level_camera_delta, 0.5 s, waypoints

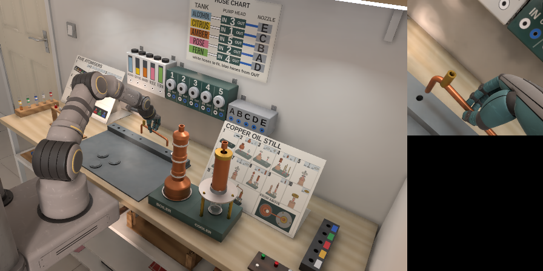R -176 713 1277, -9 99 7, 57 0 82, 5, tips 13 31 104, 20 49 105, 6 48 105. Base. Camera 1590, 4 49 87, 100 -9 0

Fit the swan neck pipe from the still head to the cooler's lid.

R584314404500499500495t501511496i500496499m499494497 B500500500
